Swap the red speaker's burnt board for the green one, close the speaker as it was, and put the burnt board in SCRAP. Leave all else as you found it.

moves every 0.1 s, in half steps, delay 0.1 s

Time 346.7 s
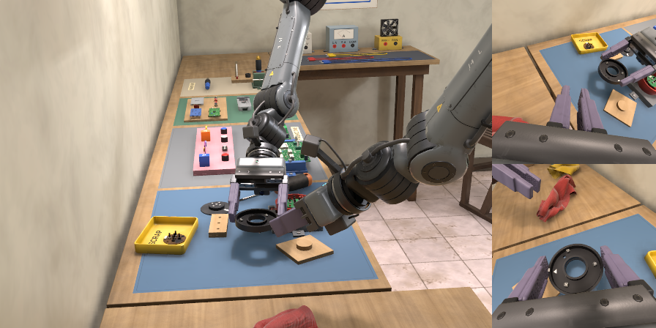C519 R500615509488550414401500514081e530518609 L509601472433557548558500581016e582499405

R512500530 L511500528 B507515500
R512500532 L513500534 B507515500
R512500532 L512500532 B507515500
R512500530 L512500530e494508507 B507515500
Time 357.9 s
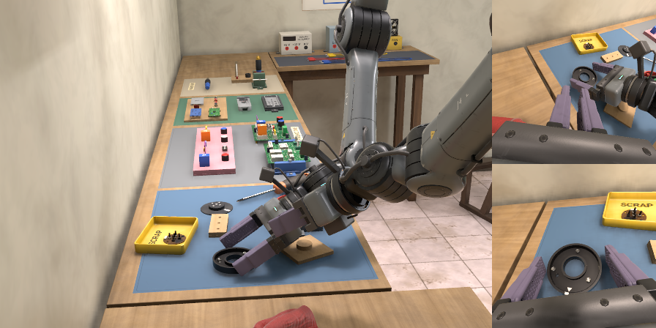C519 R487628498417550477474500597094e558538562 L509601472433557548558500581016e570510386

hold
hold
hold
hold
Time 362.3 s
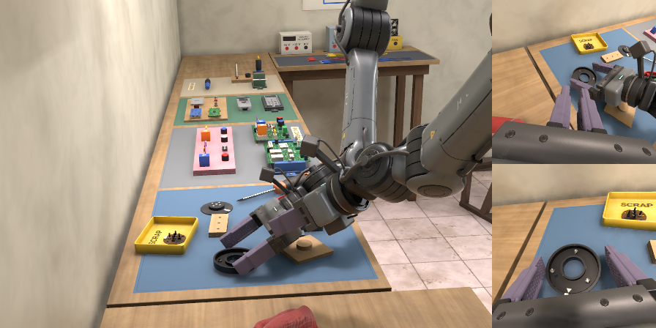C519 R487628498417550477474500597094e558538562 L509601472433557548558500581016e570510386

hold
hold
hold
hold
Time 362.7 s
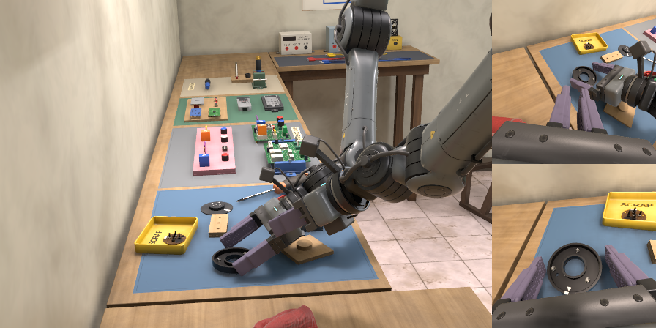C519 R487628498417550477474500597094e558538562 L509601472433557548558500581016e570510386

hold
hold
hold
hold
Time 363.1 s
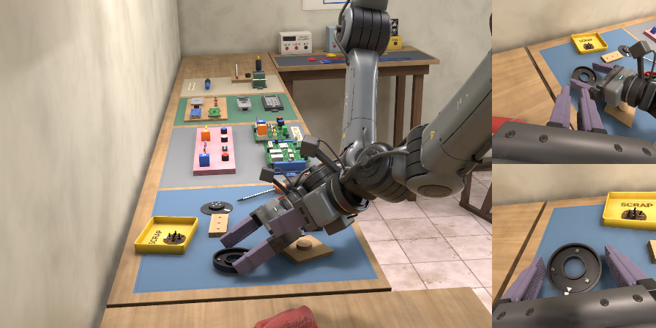C519 R487628498417550477474500597094e558538562 L509601472433557548558500581016e570510386

hold
hold
hold
hold
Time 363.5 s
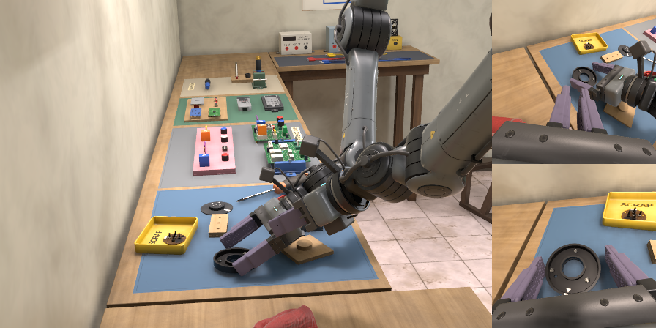C519 R487628498417550477474500597094e558538562 L509601472433557548558500581016e570510386

R499500498500502500479
R499500496
R500500496498502501500
R499500498
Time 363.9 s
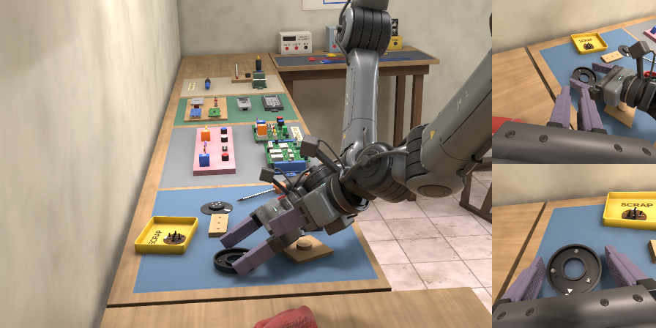C519 R487628498416550478475500597094e558538560 L509601472433557548558500581016e570510386

hold
hold
hold
hold
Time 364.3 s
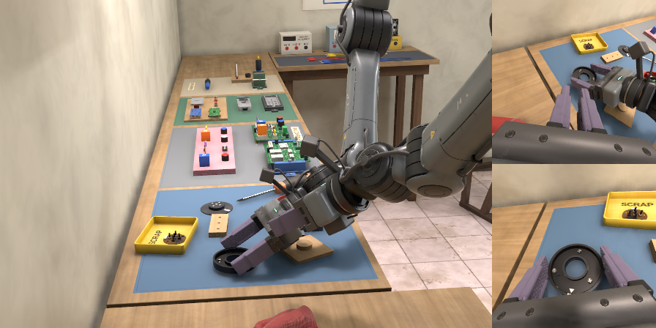C519 R487628498416550478475500597081e558537560 L509601472433557548558500581016e570510386

hold
R500492500
R500482500
R500470500
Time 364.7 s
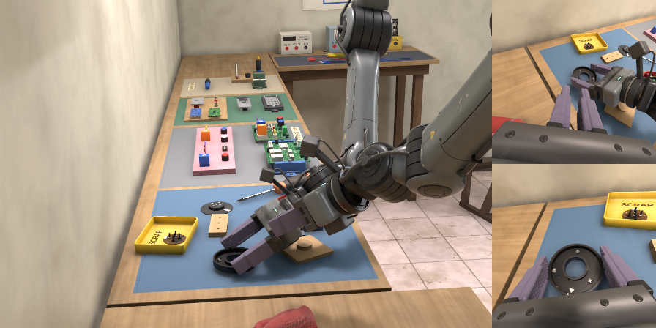C519 R487627497416550478475500597081e558538563 L509601472433557548558500581016e570510386

R500462500
R500458500
R500462500
R500478500
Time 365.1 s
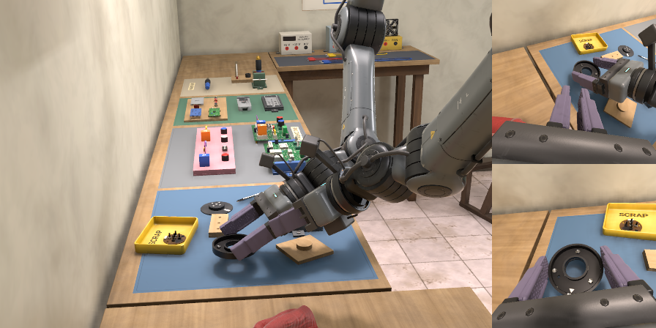C519 R487618497416550478475500597081e556538571 L509601472433557548558500581016e570510386

R500492500
hold
hold
R501500502496504491500 L500500500500500500540
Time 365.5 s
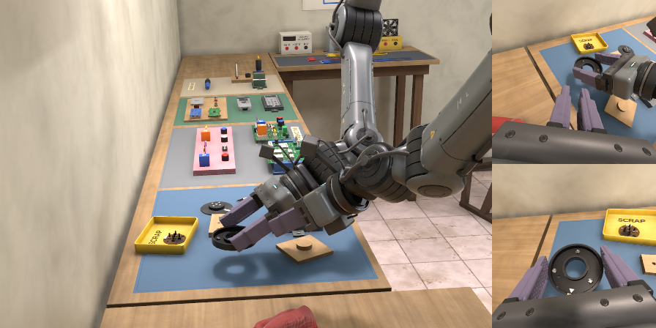C519 R487617497416550478475500597081e555538572 L509601472433557548558500581016e570510386

R501498502491506478500 L500500500500500500540
R501496502488506470500 L500500500500500500540
R500496504485506467500 L498500501500500500540
R501496502484508465500 L500500500500500500540
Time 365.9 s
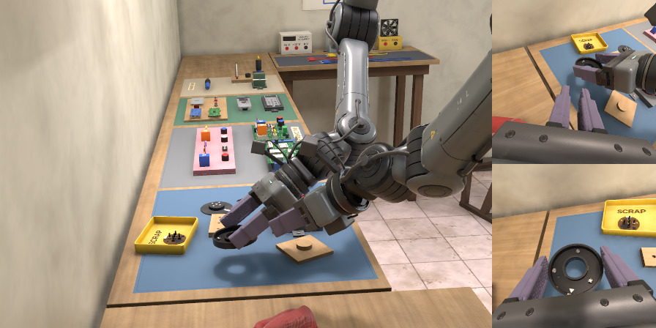C519 R487616498427564478481513597081e554537580 L509601472433557548558500581039e570510386

R503496503484508465500 L500500500500500500540
R503498501484508465500 L500500500500500500527
R503500503484508465500
R503500503484508465500
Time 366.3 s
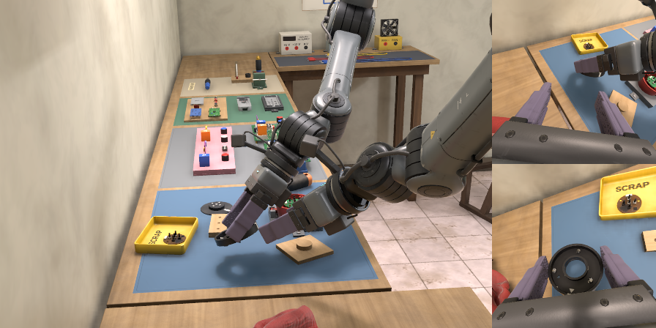C519 R488616498442577474492526596081e555536586 L509601472433557548559500581080e570510386

R503502503486506465500 L501500502502500499500
R503502501486506465500 L503500507514496497500
R504504500484508465500 L501500513524492495500
R507506502484508465500 L502500516530490495500
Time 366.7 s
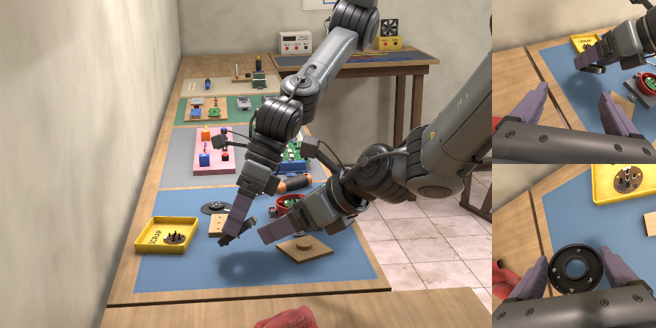C519 R488616499464587467508538592081e558537586 L509601474433554551556491582080e571511386

R508508503486506465500 L502500516535490495500
R505508502486506465500 L503500518534492493500
R504510500484508465500 L500498517532492494500
R506510500484508465500 L500498517532490494500
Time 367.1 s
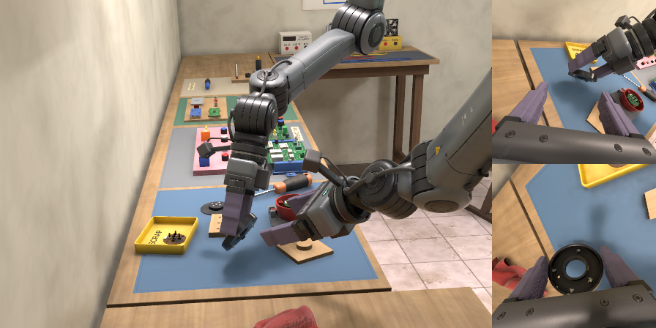C519 R489618500483590460522543588081e557538579 L509601477432544558550471581080e573515389

R509510501484506465500 L502500516534490493500
R507510502484506465500 L502500516534490493500
R504512500487508466500 L500498517533490496500
R506510500488506470500 L500498517533490496500
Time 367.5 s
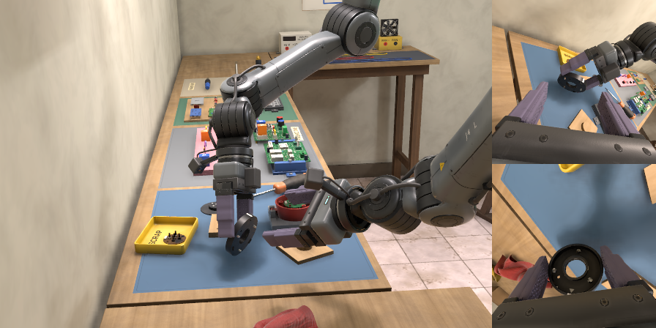C519 R491621500506586449541544580081e549536571 L509601481428530563542446573080e576520395

R506508500490504474500 L501500514534490493500
R503504501494504485500 L501500514534490493500
L501500514532490494500
R503502501500500500500 L501500514532490494500
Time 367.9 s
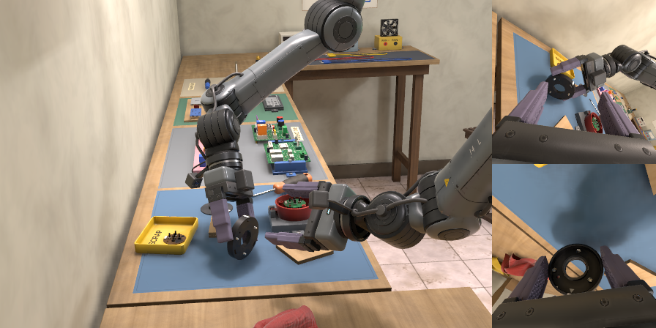C519 R492622500515582445548543577081e543534568 L509601485424517563534427560080e580526402

L501500514534490493500
L498500516534490493500
L495506519532490494500
L485516523525492497500
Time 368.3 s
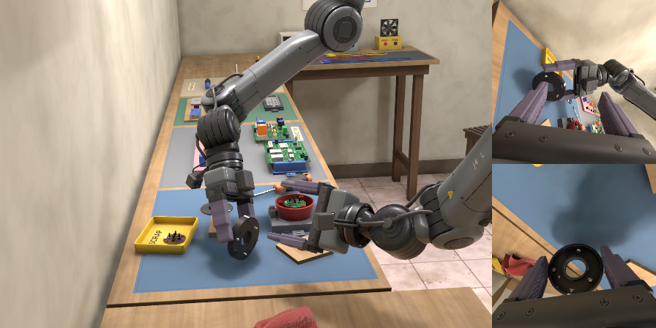C519 R492622500515582445548543577081e543534568 L509601488420504560526413541080e585532412

L476526527518494497500
L469530525
L472530522504500499500
L483518511
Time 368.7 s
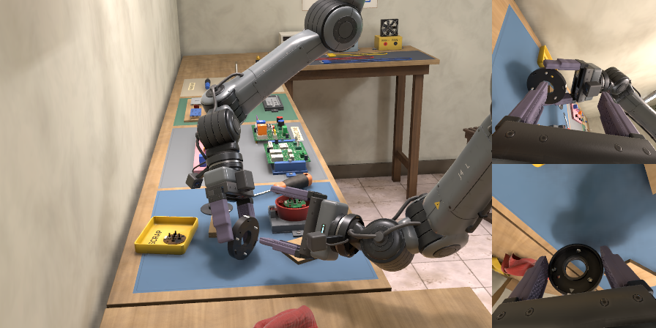C519 R492622500515582445548543577081e543534568 L503607493419500559525409534080e583537427

L495506504
hold
hold
L489498504
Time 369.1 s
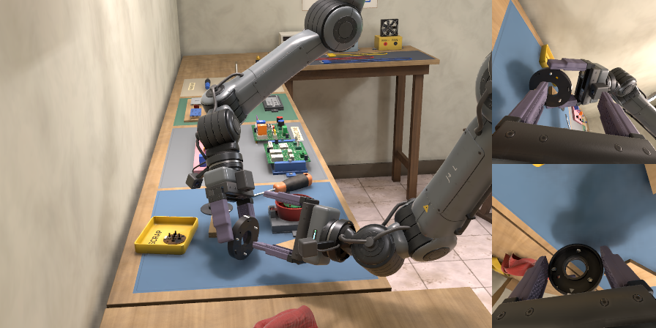C519 R492622500515582445548543577081e543534568 L503608494419500559524409534080e582537428

L475496508
L470494512499498498500
L475496512
L485498510
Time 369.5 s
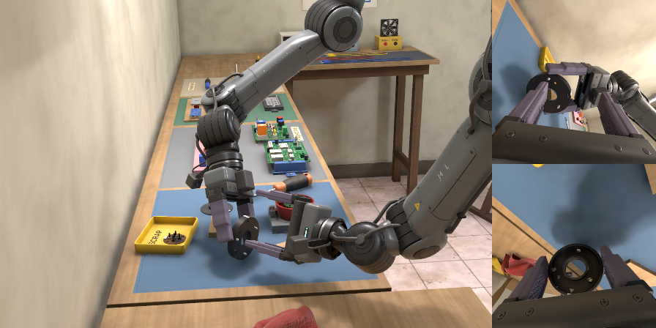C519 R492622500515582445548543577081e543534568 L498607496419501558523409534080e579537429

L490500506
L493500505
L493498505
L493498505
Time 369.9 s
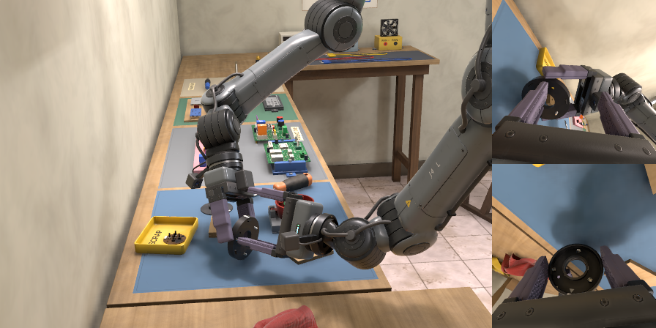C519 R492622500515582445548543577081e543534568 L495607497418501558523409534080e578538430

L491498506
hold
hold
hold
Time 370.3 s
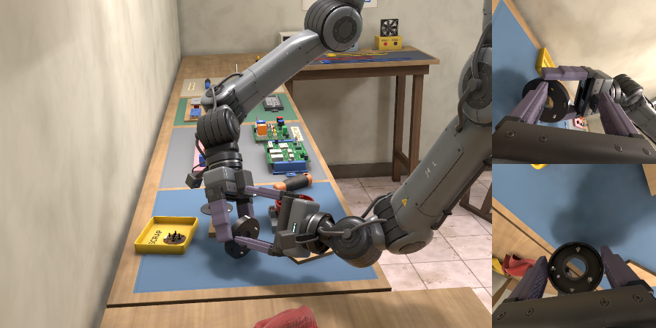C519 R492622500515582445548543577081e543534568 L494607498418501558523409534080e578538430

hold
hold
hold
L509498494
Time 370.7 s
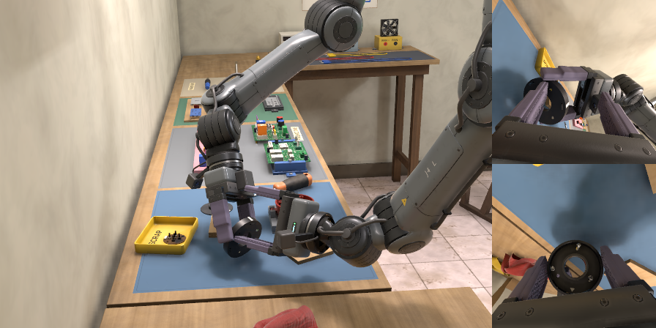C519 R492622500515582445548543577081e543534568 L494607498418501558523409534080e578538430

L518496486
L533494474
L541490467498502501500
R500498500501498504500 L540490465487508505500
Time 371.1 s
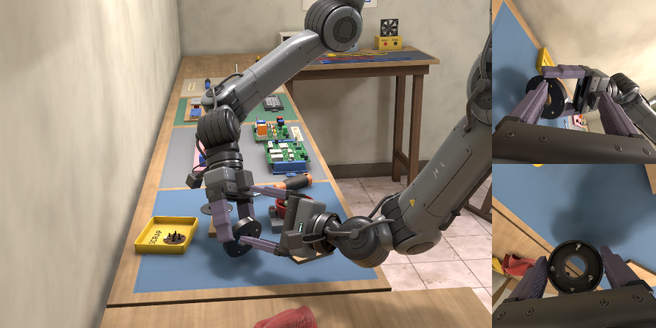C519 R492622500515582445548543577081e543534568 L499606494419501558523409534080e582536423

R498496501506496509500 L532490466477512511500
R497496499507494512500 L518492469471514514500
R497496499508494514500 L508494477468516512500
R496494500511492517500 L505496481466516513500
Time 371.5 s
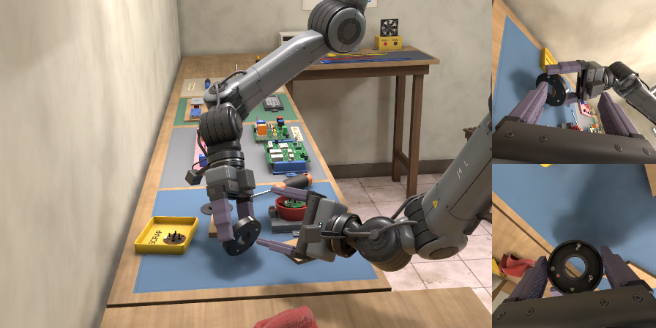C519 R492621500511585448542543580081e546535570 L506604487424507564533419548080e579530410

R496494501512492521500e530510512 L505496481467516515500e464470452
R496494501514490525500 L505496481467516515500e465468454
R496494500514490525500 L505496481466516513500
R493492498514490525500 L505498481466516513500
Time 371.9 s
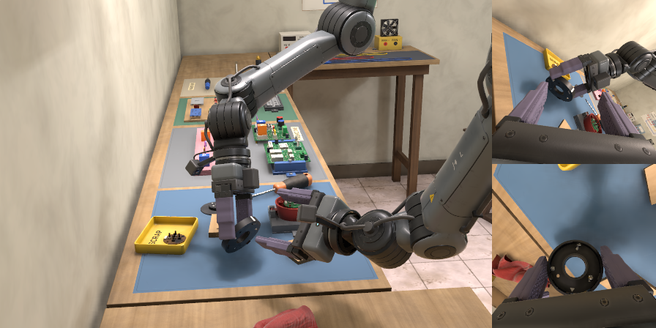C519 R491620500500590457529541586081e552537574 L507603483431517570547437562080e573524400

R496494500514490525500 L505498479466516513500
R497494499514490525500 L505498479466518513500
R497494499513490523500 L505496479466518513500
R496496500513490523500 L504496477466516513500
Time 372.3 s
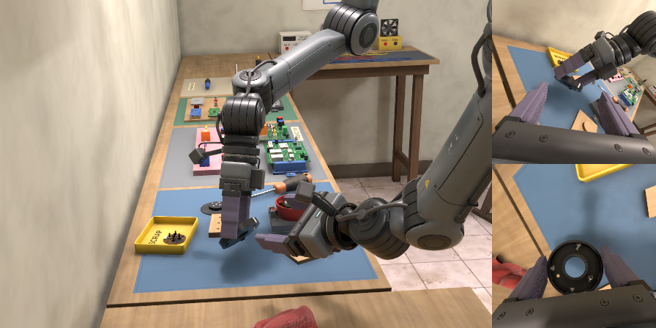C519 R490618500484593467513535593081e554537579 L508602478438531573562463569080e568516391

R496498500514488525500 L505496479466516513500
R497498499514488525500 L505496479466516513500
R496498500514490525500 L504496477466516513500
R495500498514490525500 L505498479468516512500
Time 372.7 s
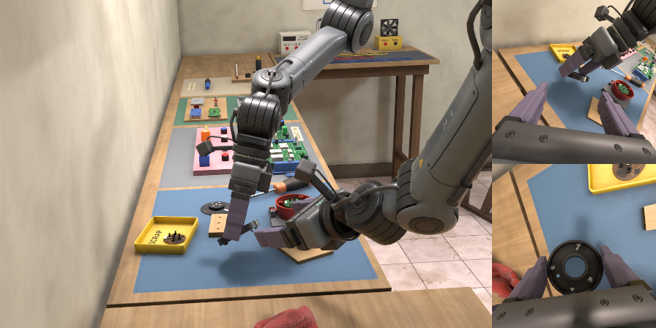C519 R489618499471592474501527596081e551536584 L509601474443542570572484568080e565508385

R497502499514490525500 L503498481472514511500
R497502499514490525500 L502498489485508506500
R497502499513490523500 L500500496496502501500
R497504499515490522500
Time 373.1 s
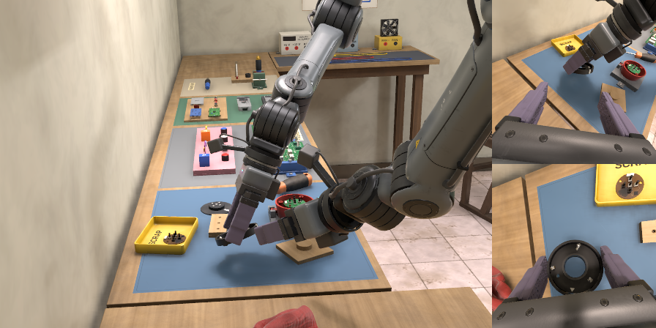C519 R488618499454587481488515598081e545534585 L510601470446550568578500563080e564505382

R497504499516490524500
R497504497514490525500
R497504499513490523500
R497506499512490521500
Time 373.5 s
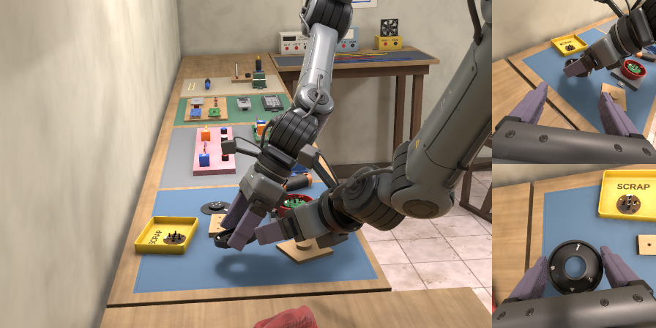C519 R487619499442580486480503598081e540532582 L510601470445550568578499563080e564505383

R499506498512492519500
R499504498508494516500e498500477
R499502498507494512500
hold
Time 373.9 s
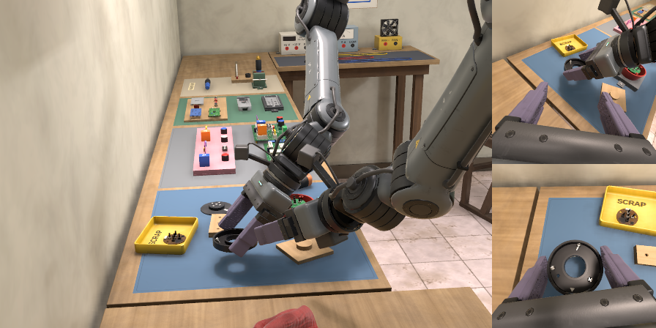C519 R487620498433573488474493596081e538532577 L510601470445550568578499563080e564505383

hold
R500500500500500500500
hold
R500498500501500502500
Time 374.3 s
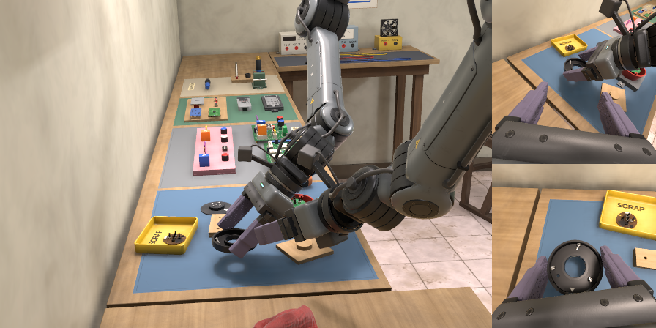C519 R487620498431572488473491596081e538532576 L510601470445550568578499563080e564505383

R498492501502494510500
R496488501505490517500
R497486503504488520500
R497484503504488522500
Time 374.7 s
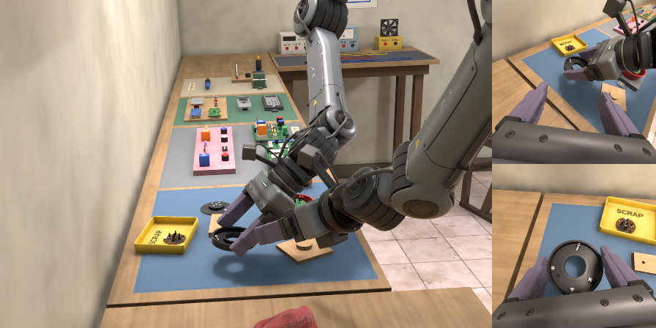C519 R487618499425564485469486594081e536531576 L510601470445550568578499563080e564505383

R497484503504488522500
R498484501504488522500
R498484501506488521500
R496482501506488521500
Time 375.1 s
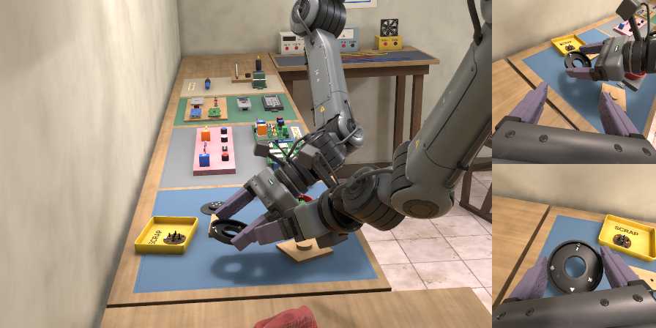C519 R486615499418553480464478591081e535530573 L510601470445550568578499563080e564505383

R496482501504488522500
R498484501504488520500
R499486503504488520500e515508494
R497484503504488522500e525512497
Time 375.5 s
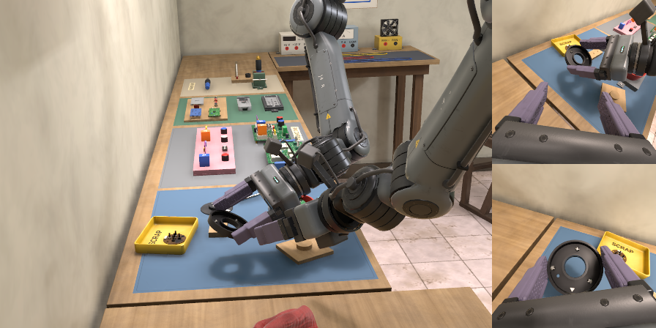C519 R486611499413541473459469586081e537531571 L510601470445550568578499563080e564505383

R501484502504488522500e527512498
R500484500504488520500e523510498
R500490500503492512500e514506499
R500496500501498504500e506502500
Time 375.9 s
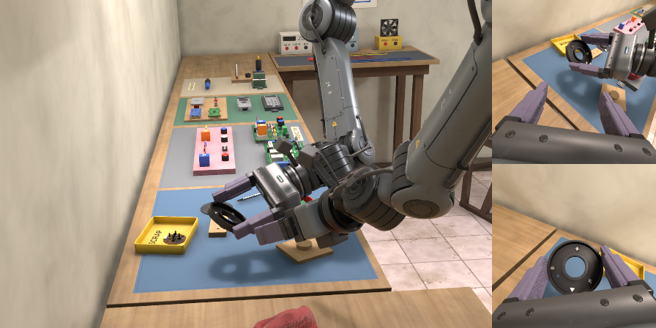C519 R485608500410528467457461581081e541533571 L510601470445550568578499563080e564505383

Re502502499
hold
R500502500499502498500
R500510500496506491500
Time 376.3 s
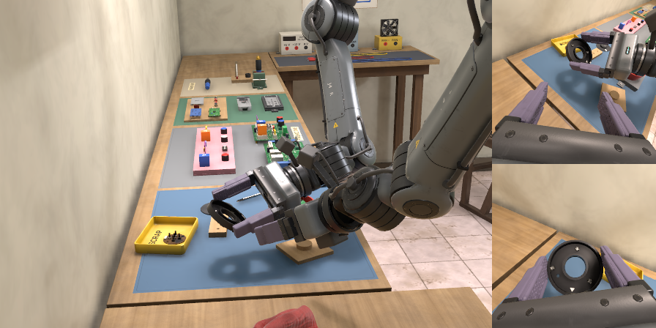C519 R485608500410528467458460581081e542533571 L510601470445550568578499563080e564505383

R502516499495510481500
R502520499494512474500
R500520500494514474500
R502520499494514474500
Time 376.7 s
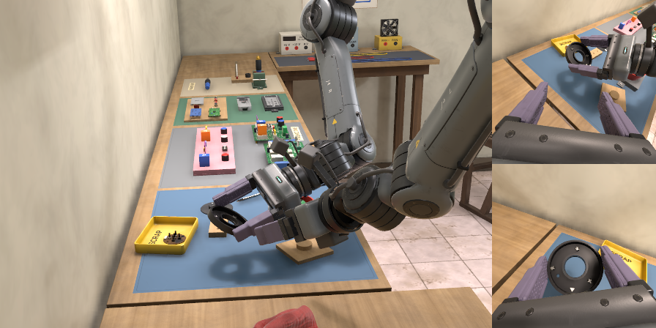C519 R486611500412540473459469586081e540533573 L510601470445550568578499563080e564505383

R503520497494514474500
R502520499492514475500
R502520499492514475500
R504520499494512474500
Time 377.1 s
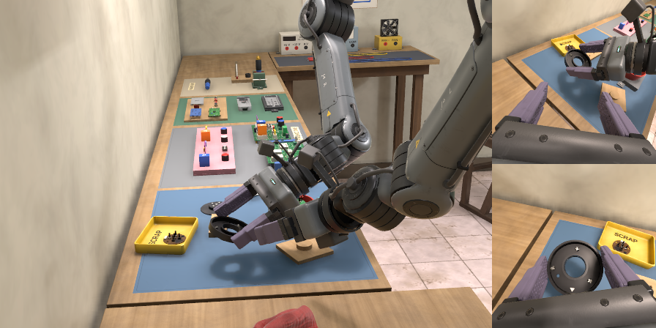C519 R486616499420557480465482592081e540532576 L510601470445550568578499563080e564505383

R503522497494512474500
R504526499492514475500
R504530499493512477500
R504534499495508483500
